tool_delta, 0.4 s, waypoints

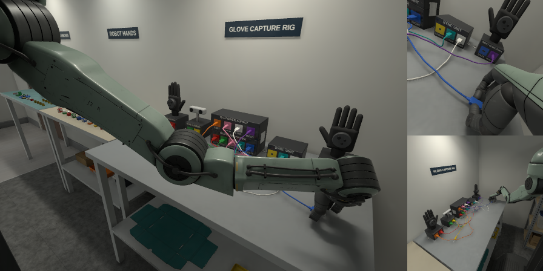R 338 456 475, -12 98 13, 68 -2 73, 3, tips 23 39 128, 25 69 131, 8 54 75, -14 52 67. Base. Camera 467, 0 40 92, 100 -1 0

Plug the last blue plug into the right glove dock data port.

R518502515503500483497t502514493i502486492m500500499r500501499 B500500500
